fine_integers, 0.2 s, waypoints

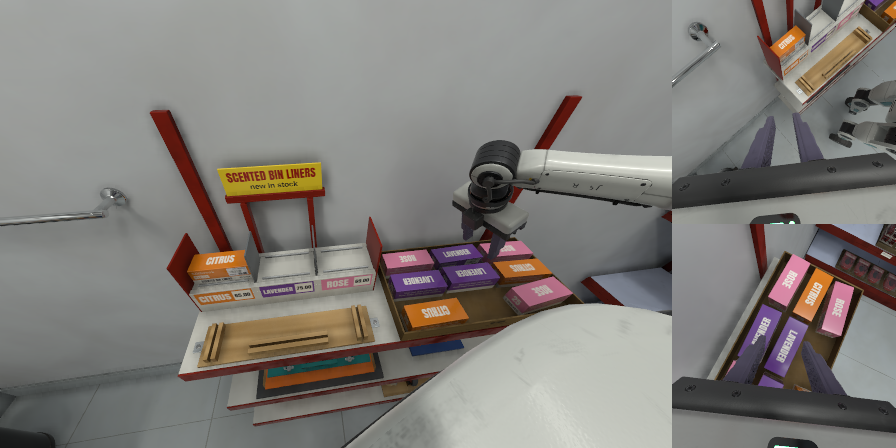R 300 -546 159, -4 -42 -91, -100 7 1, 61. L 451 300 355, 24 -35 -90, -83 -56 0, 30. Base. Head -30 41. Camera 143 -42 564, 65 -37 -66, -50 -87 0
30042,-54582,15898,19085,-20347,4067,6092,45100,29973,35454,25479,-13476,5708,3009,0,0,0,-5199,7202

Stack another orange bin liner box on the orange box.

24716,-65007,11941,15320,-22869,3430,6091,45088,29967,35461,25458,-13659,5649,3009,16,0,4,-5181,7201
